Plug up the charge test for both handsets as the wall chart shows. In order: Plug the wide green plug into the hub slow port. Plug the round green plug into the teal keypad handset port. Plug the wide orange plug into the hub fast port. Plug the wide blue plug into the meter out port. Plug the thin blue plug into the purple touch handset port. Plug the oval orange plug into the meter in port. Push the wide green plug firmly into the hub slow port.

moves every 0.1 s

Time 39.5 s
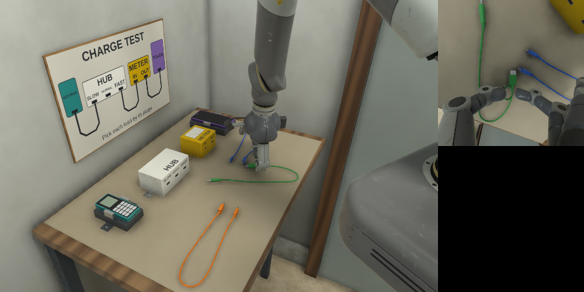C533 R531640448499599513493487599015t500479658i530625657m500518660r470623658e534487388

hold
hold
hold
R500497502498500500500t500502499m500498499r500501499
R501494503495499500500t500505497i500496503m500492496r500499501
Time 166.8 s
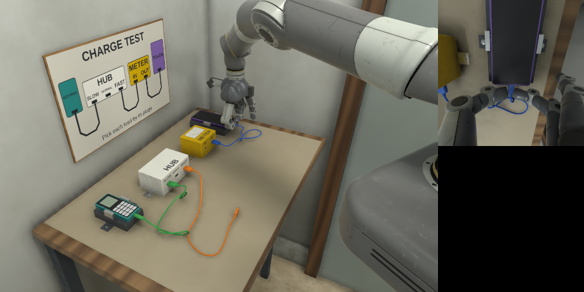C533 R516640502501600502548498588008t500483658i530596676m500514660r470595676e533532412

R501500499i500518489r500520489
R503500498t500501500i500519488r500517490
R505498496i500517487m500499500r500517488
R507493490t500502499i500510492m500496498r500510492e492486491
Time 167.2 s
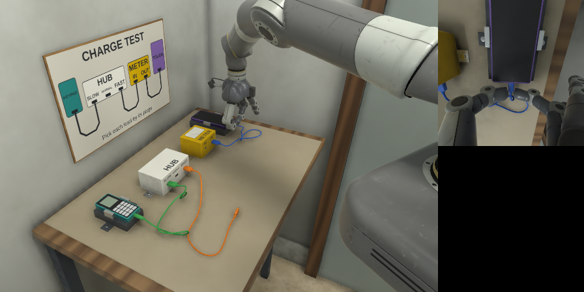C533 R518640501501600502548498588008t500483658i530618662m500514660r470617664e533530411

R506489481500502500500t500501500i500506494m500499500r500508493e488477486
R504489467501507500500t500503499i500500499m500495498r500501499e482467476
R502490454501512499500t500501500i500502498m500501500r500502498
R500492446501518498500r500501499
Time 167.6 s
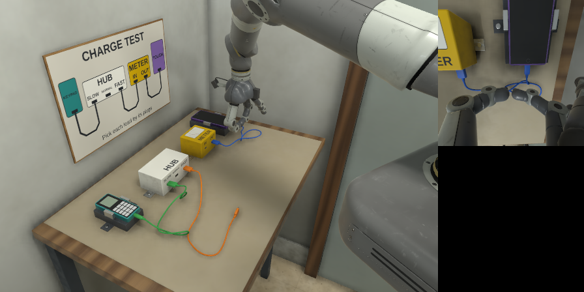C533 R519636488501600503557497582003t500485657i530623658m500511659r470623658e525516401

R497494442501522498500i500501500m500502501
R496496440501525497500i500501500
R496497440500526497500
R495498440500527497500e476492449
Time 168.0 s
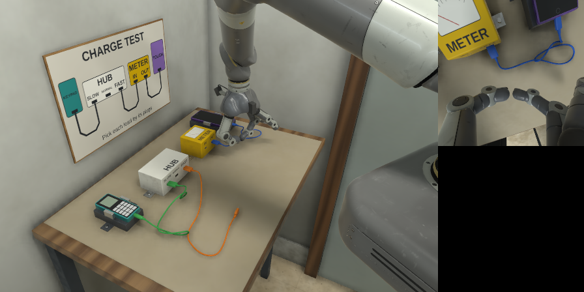C533 R518633462505600504583494556005t500485658i530625656m500513660r470624657e514505380

R495500441500527497500
R494501441500527497500
R493501441500527496500
R493503441500527496500
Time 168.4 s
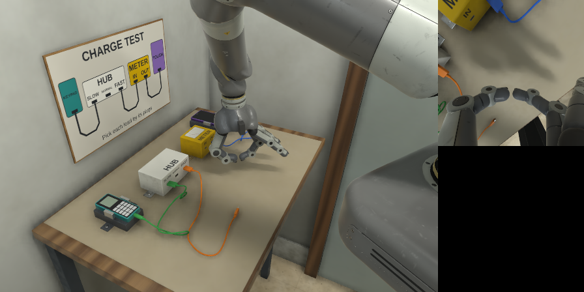C533 R515633435510599502598490518005t500485658i530625657m500513660r470624657e506503356

R493505441499527497500
R493506441499526497500
R493508443499523497500e493511450
R493511449499518498500
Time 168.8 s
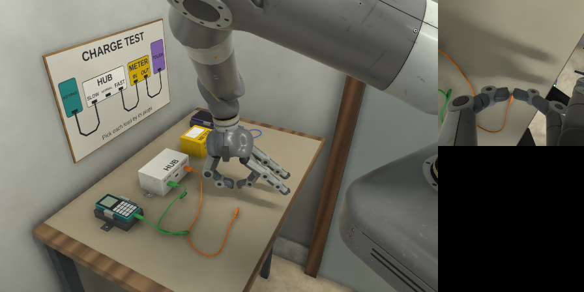C533 R512636409514599497597486478005t500485658i530625657m500513660r470624657e502506334

R495512458499512498500
R497512473498506499500
R498511485
R499507494
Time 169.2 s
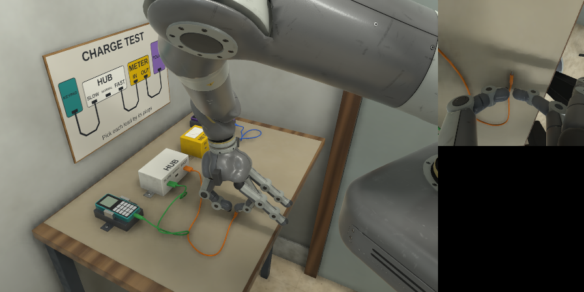C533 R510641396514599495593485467005t500485658i530625657m500513660r470624657e501509324

R500503499500500500500
hold
hold
hold
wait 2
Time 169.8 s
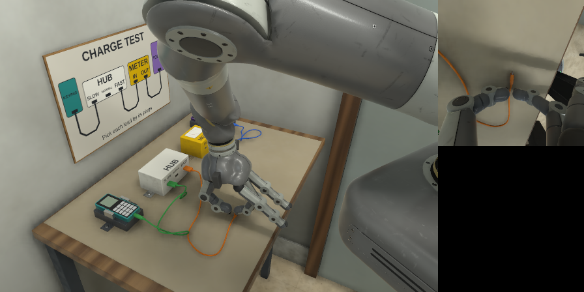C533 R510642396514599495593485467005t500485658i530625657m500513660r470624657e501510324

R499502503
R498504506500499500500
R498504508
R498504508
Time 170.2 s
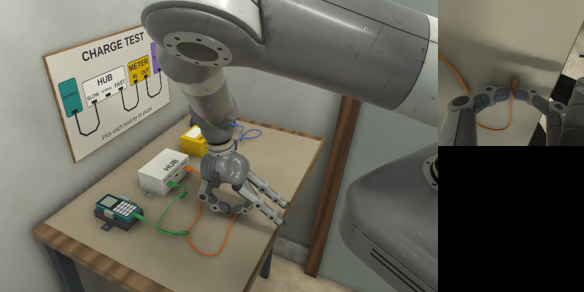C533 R510643398515599495593484468005t500485658i530625657m500513660r470624657e500511326

R498504505
R500504501
R502503499
R504501499
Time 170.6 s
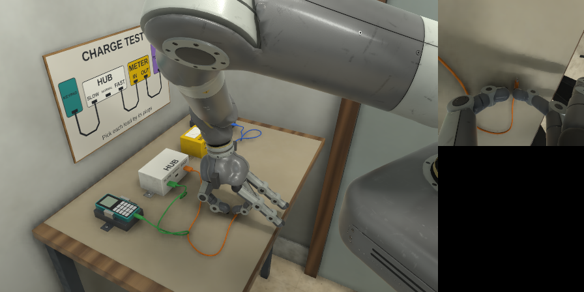C533 R510645399515599495593484468004t500485658i530625657m500512659r470624657e500513327

R505501498
R506503498
R505504498m500501501
R504504499
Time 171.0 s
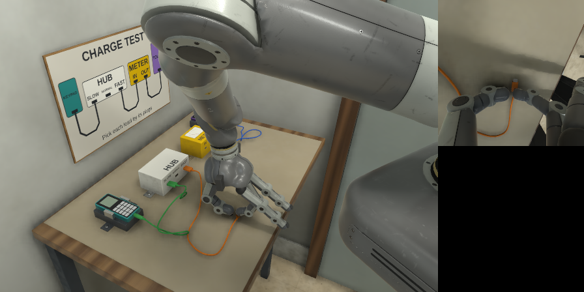C533 R512646398515599495593485468005t500485658i530625657m500513660r470624657e500512327

hold
R501501499
hold
hold
Rm500501502
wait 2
Rm500502502
hold
R502500499m500502502
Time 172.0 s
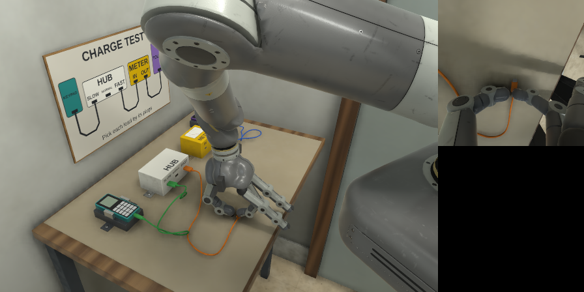C533 R512646398515599495593484468004t500485658i530625657m500512660r470624657e500512327

R503499498
R504500498
R505501499m500502502
R504503499501499505500
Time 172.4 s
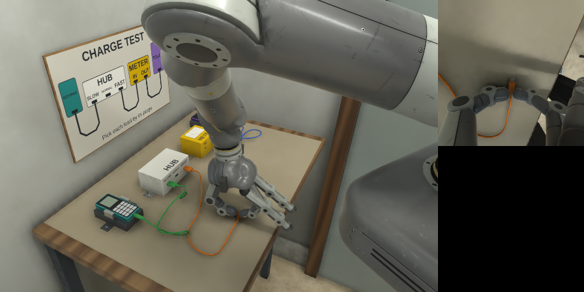C533 R514646397515599495593484468005t500485658i530625657m500513661r470624657e500512327

R504503499503500510500
R503501500503500508500m500499499
Rm500499498
R500500500
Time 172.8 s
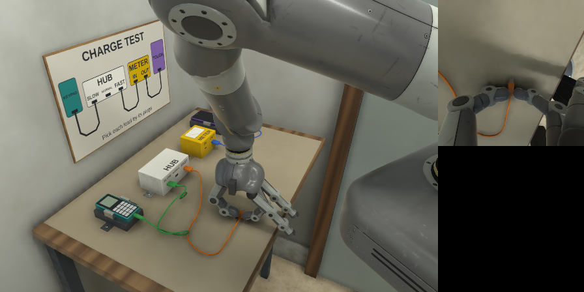C533 R515647397505600498595495468006t500485658i530625657m500514662r470625657e501508329

Rm500499498
hold
R500500500
Rm500500501
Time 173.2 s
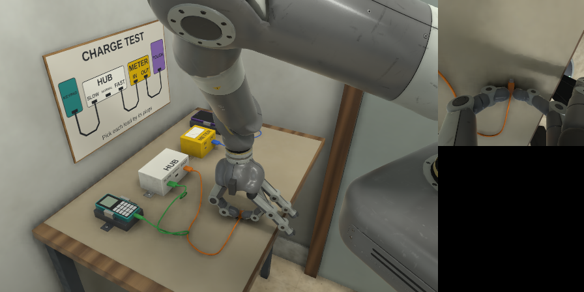C533 R515647397505600498595495468005t500485658i530625657m500513659r470625657e501508329

Rt500500501
Rt500501500m500497499
Rt500507496i500497503m500488493r500495504
Rt500505497i500495504m500492495r500494505
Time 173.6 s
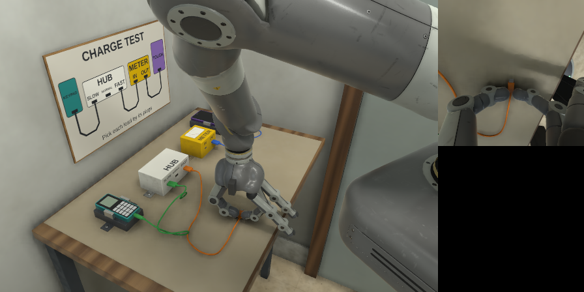C533 R515647397505600498595495468004t500485658i530625657m500513660r470624657e501508329

Ri500495505m500493496r500494505
Ri500496503m500492496r500495504
R500498500t500506497i500495504r500495504
R500495500i500494504m500491495r500494504
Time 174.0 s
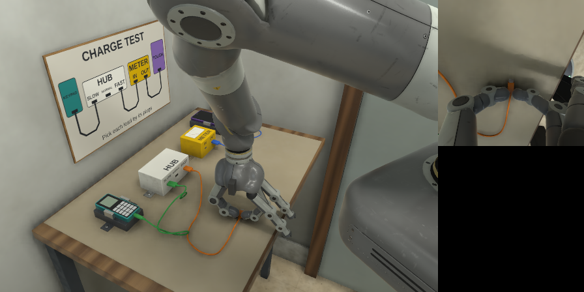C533 R515647397505600498595495468004t500485658i530619662m500513660r470617663e501508329

R500492500t500507496i500494504m500490495r500495504
R501490500i500495503m500489494r500496503
R500490500t500508496i500496503m500488494r500497502
R500492500
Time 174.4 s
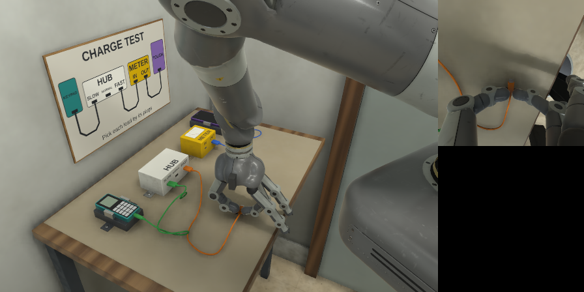C533 R515643397505600498595495468004t500485658i530612667m500513660r470612667e503504328

R501495500t500509495i500497502m500487493r500497502
R500498500m500486492
Rt500510494i500498501m500485491r500498502
Ri500498501r500498502
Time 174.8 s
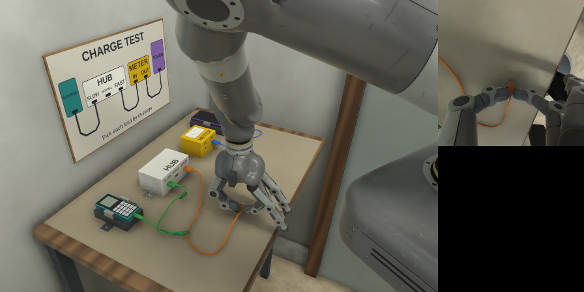C533 R515641397505600498595495468004t500486658i530609669m500513660r470609668e503503328

R501500501m500484490r500497502
R503497506t500511493i500498502m500483489r500498501
R505493514
R505491526500493500500t500512493i500497502m500482489r500498501
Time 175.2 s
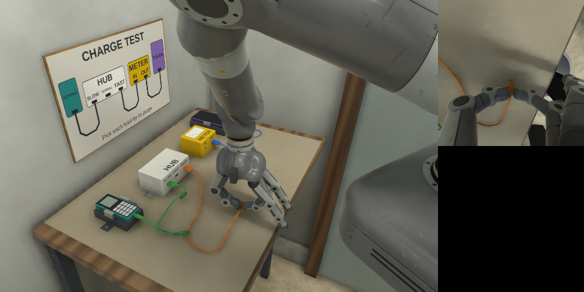C533 R516640400505600498595495468004t500486658i530607670m500513660r470607670e503503330

R504491537500485500500t500512492m500481488r500497501
R502493543500478499500
R500495543500472499500t500513492i500498501m500480487r500497501e502500534
R497497540500468500500e503500532
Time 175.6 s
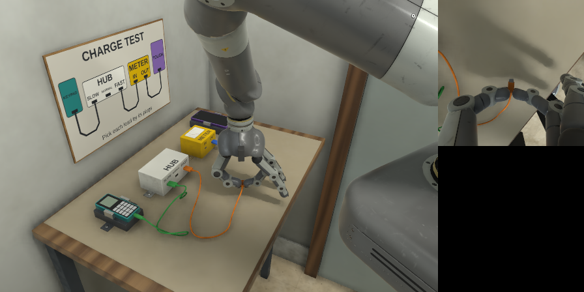C533 R517637417506600499600494501004t500486658i530604672m500513660r470603672e504502345

R495498538500468500500t500514491i500497501m500478486r500498501e505499531
R494499537501468499500
R493500536501468500500t500515490i500497502m500477485r500497502
R490501536501469500500
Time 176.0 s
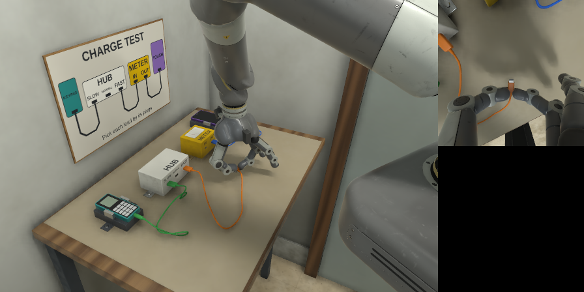C533 R515637434506600503587493549003t500486658i530601673m500513660r470601673e507502359

R489502538501469500500i500497502m500476483r500497502
R485504539501470500500
R481505539501472500500t500516489m500474482r500497501
R479505534501481500500i500497501r500497501
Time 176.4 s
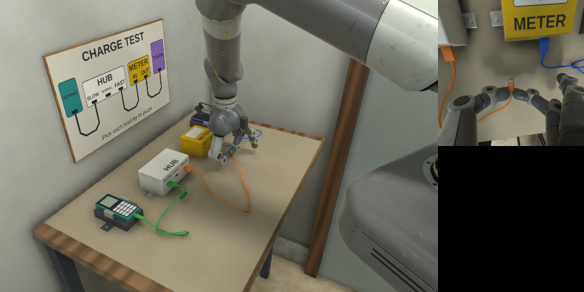C533 R508638451505600506556492583003t500486658i530599675m500513660r470598674e510505372

R479505527501490501500
R483505518t500517488i500497501m500473481r500498501
R488503509e497511503
R494501504e497507499
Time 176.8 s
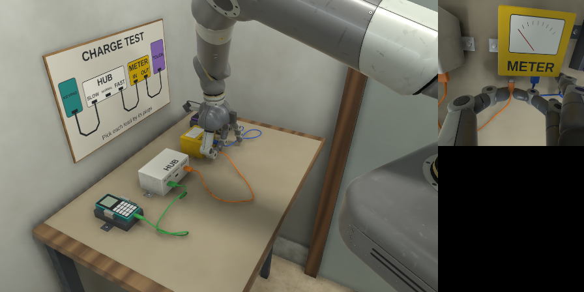C533 R501640460504600507548492588003t500486658i530596676m500513660r470596675e510512377

R498500500500500500500
hold
hold
hold
hold
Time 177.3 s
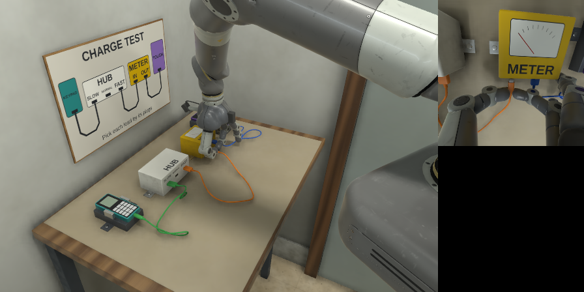C533 R500640460504600507548492587003t500486658i530595676m500513660r470595676e510513377

hold
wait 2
R497500503
R494499505
R495499504501501500500
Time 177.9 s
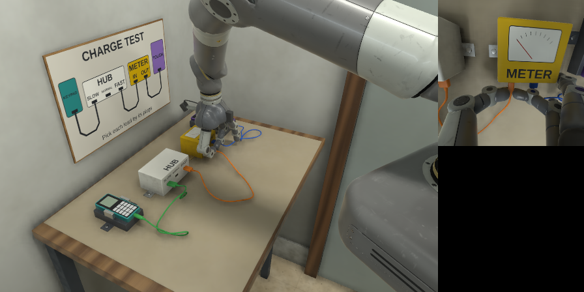C533 R498640462504600507548492587003t500486658i530595676m500513660r470595676e510514378

R496500502
R498500501
R499500501
R498500501
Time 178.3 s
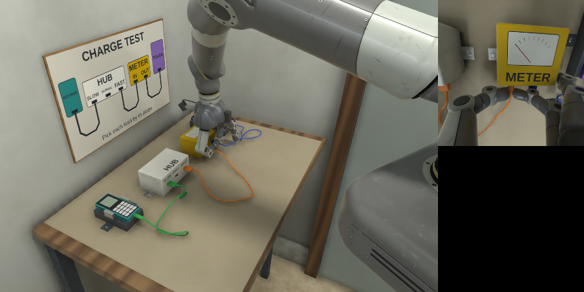C533 R498640462504600508549491587003t500486658i530595676m500513660r470595676e509514377

hold
R497500501
R497500502
R496500502
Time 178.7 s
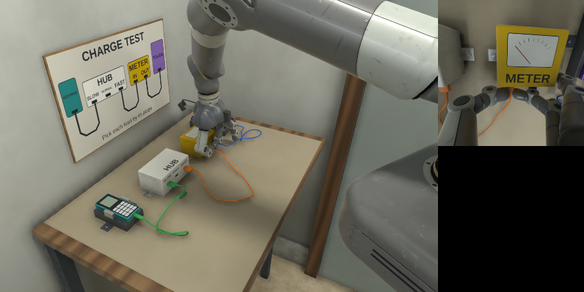C533 R497640462504600508549491587003t500486658i530595676m500513660r470595676e509515378

R495499502
R495499503
R494500503
R493499503
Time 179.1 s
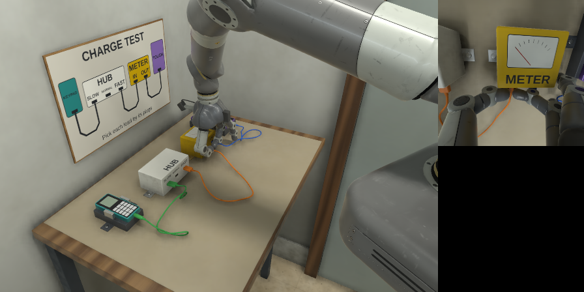C533 R497640462505600507549491587003t500486658i530595676m500513660r470595676e509515378

R493499504
R492499504
R492499504
hold
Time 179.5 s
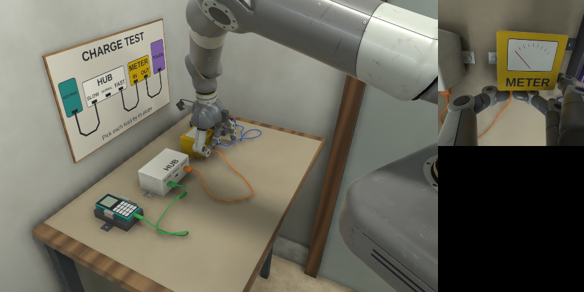C533 R496640463505600507549491587003t500486658i530595676m500513660r470595676e509516378

R494499503
hold
hold
R497499501
R499499500t500514491m500478486
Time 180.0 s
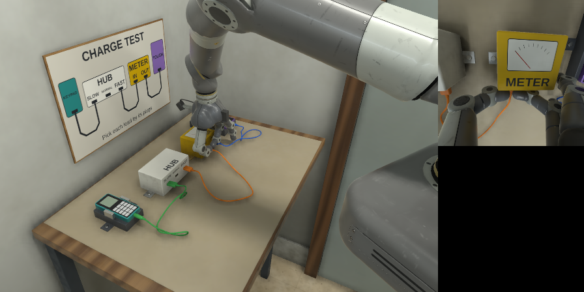C533 R496640463504600507549491587003t500486658i530595676m500513661r470595676e509516378

R500500500t500505497m500492496
Rt500499500m500501500
Rt500498500m500502500
Rt500497500m500503500
Rt500497500
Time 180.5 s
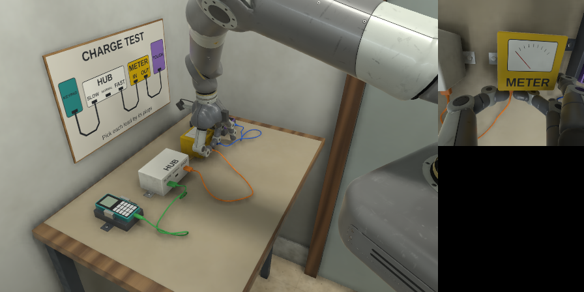C533 R496640463504600508549491587006t500485658i530595676m500514661r470595676e509515378

Ri500507497r500507497
Ri500518490r500516491
Ri500520488r500517491
R503499498i500518488m500499499r500516490
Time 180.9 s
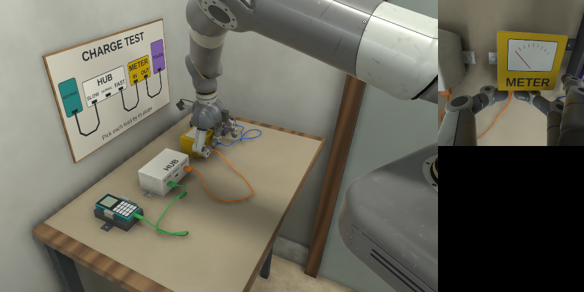C533 R496640463504600508549491587009t500483658i530609669m500516661r470608669e509515378

R506497497t500496500i500514490m500503500r500514490
R509491495t500495500i500510493m500505500r500512491
R513483493499500500500i500506495m500505500
R519470490498500501500r500505496
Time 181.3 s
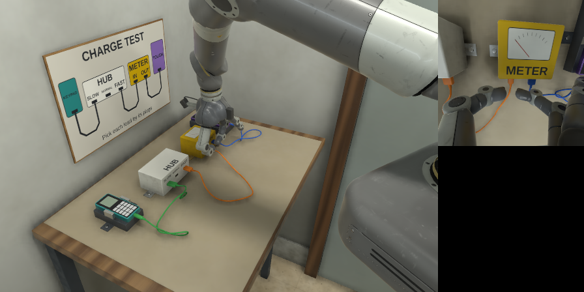C533 R500636461504600507549492587017t500479658i530623658m500519660r470623659e510510376

R524460488497500502500
R528453486496500502500i500503497
R529452486495500501500e521460491
R526457487495500501500e519467490
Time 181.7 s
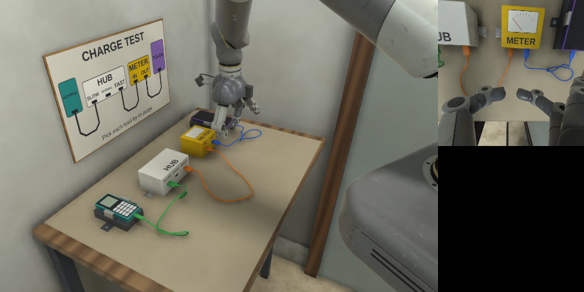C533 R511617455500600503549497587019t500478658i530622659m500520660r470625657e519491372

R521465489
R515475492498500500500
R510484495
R505493498
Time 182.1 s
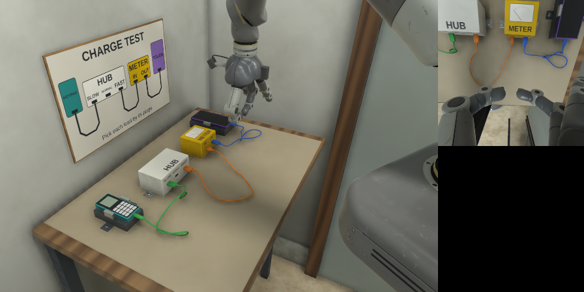C533 R518605451499600501549500587019t500478658i530622659m500520660r470625657e525482368

hold
hold
R494501493499499500500t500501500i500502498m500499500
R487503485500495500500i500504497
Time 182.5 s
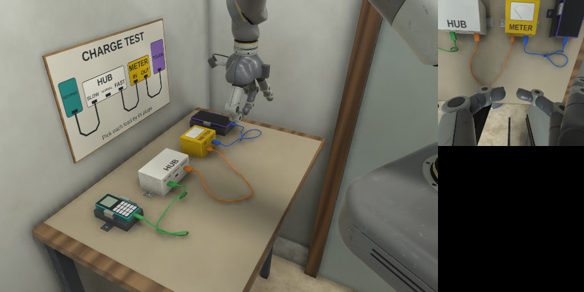C533 R518605450499600499548501588019t500478658i530622659m500520660r470625657e525481368

R480506479501482499500
R476508478501469499500i500503497m500499500
R477510481501461500500i500501499
R479510484501458500500
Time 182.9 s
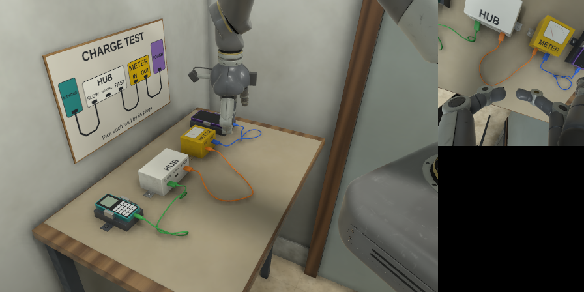C533 R508608441500600501508499600017t500478658i530625656m500519660r470625657e526479364

R481509486501458501500e505495501
R481509487501458501500
R482510488501458501500
R483509489501458502500
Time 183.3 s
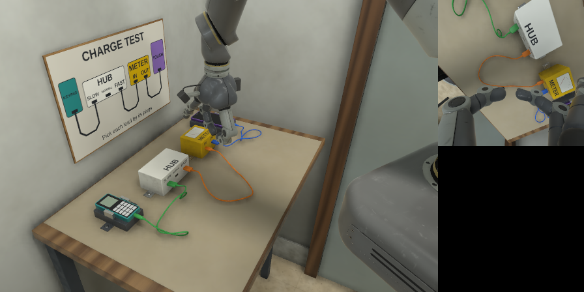C533 R499613435498600502445497583017t500478658i530625656m500519660r470625657e528477366

R484509489501458502500
R484510489501458502500
R483510490501458502500
R484510491501458502500
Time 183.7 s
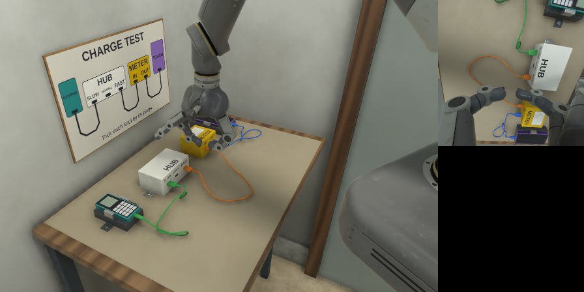C533 R492617430494600501405494532017t500478658i530625657m500519660r470625657e532477372

R484511490500458502500e503505514
R484512490500458502500
R483512490500458502500
R483512491499458502500
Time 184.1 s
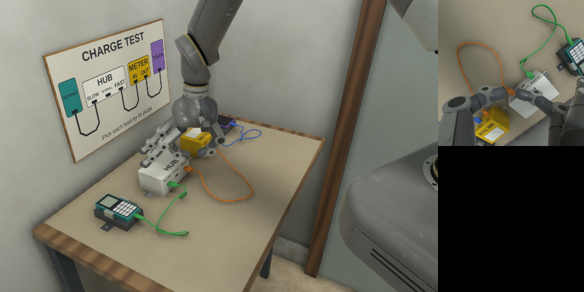C533 R484622426492600497406492467017t500478658i530625657m500519660r470625657e533480378

R483515490499458501500
R482517490499459501500
R481520490499465502500
R483521492499473502500
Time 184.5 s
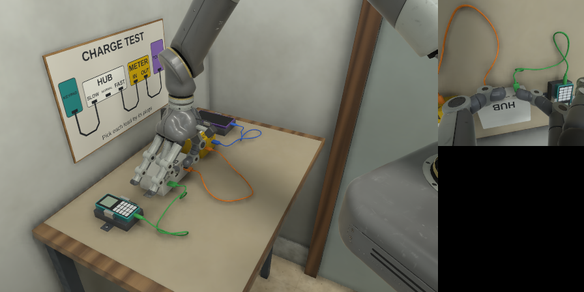C533 R476630421494599491443490419017t500478658i530625657m500519660r470625657e532487387

R489518494499485501500
R494514496
R498507498
hold
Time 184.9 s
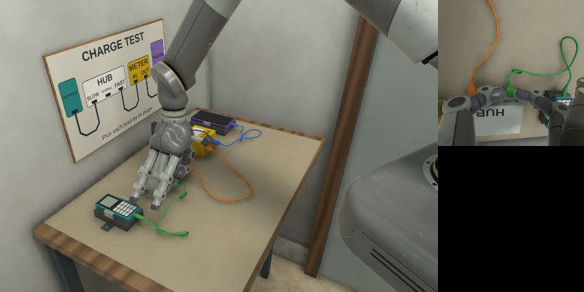C533 R473636419495599490454489412017t500478658i530625657m500519660r470625657e529493389

hold
hold
R500500500
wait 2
R500505500500501500500
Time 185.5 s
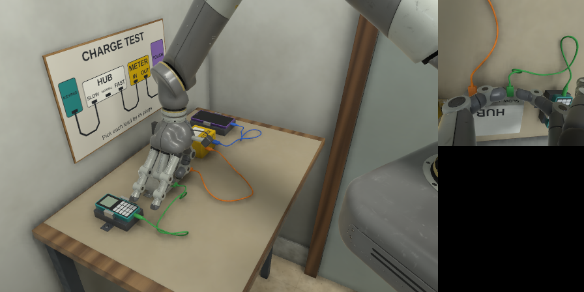C533 R473636420495599490454489412017t500478658i530625657m500519660r470625657e530493389

R500509499500503500500e494505497
R500509499e494505497
R500507499e497504500
Re499502501
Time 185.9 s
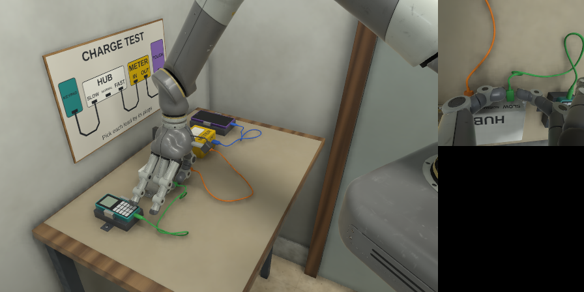C533 R473640419495599490451489413017t500478658i530625657m500519660r470625657e528495389

hold
hold
Rt500505500m500495500
hold
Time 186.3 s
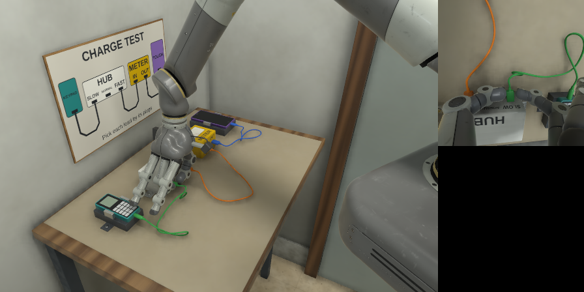C533 R473640419494599490451489413014t500480658i530625657m500517660r470625657e528495389

Rm500495500
Rt500504500m500495500
Rt500502498i500499501m500495497
Ri500496503r500498502
